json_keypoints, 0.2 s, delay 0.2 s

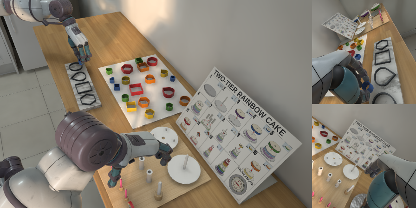R 518 -583 1127, 0 0 -100, 100 0 0, 119, tips 21 -14 152, 30 130 154, 6 130 155. L 645 208 946, 2 -4 -100, -31 95 -5, 17, tips 21 -39 152, 34 -79 155, 9 -73 152. Base. Camera 339 -887 1711, 42 58 -70, 84 -54 6
{"right": {"points": [517.3, -583.6, 1247.5, 448.0, -583.5, 1127.3, 587.0, -583.5, 1127.6], "thumb": [21.3, -13.7, 151.9], "index": [29.9, 129.6, 153.6], "middle": [5.8, 130.3, 154.5]}, "left": {"points": [642.1, 213.4, 1066.1, 639.0, 225.9, 945.4, 650.4, 191.0, 947.1], "thumb": [20.7, -38.8, 152.3], "index": [34.1, -78.8, 154.6], "middle": [8.7, -73.1, 152.2]}, "base": [0.0, 0.0, 0.000]}

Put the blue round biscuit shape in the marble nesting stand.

{"right": {"points": [517.8, -583.8, 1247.2, 448.4, -583.9, 1127.1, 587.4, -583.8, 1127.3], "thumb": [21.2, -13.5, 151.9], "index": [30.0, 129.5, 153.6]}, "left": {"points": [625.2, 241.7, 1056.2, 622.9, 247.6, 935.8, 629.7, 226.8, 936.7], "thumb": [23.7, -45.8, 150.3], "index": [32.1, -70.8, 152.6], "middle": [8.7, -73.6, 152.2]}, "base": [-0.1, 0.0, 0.000]}
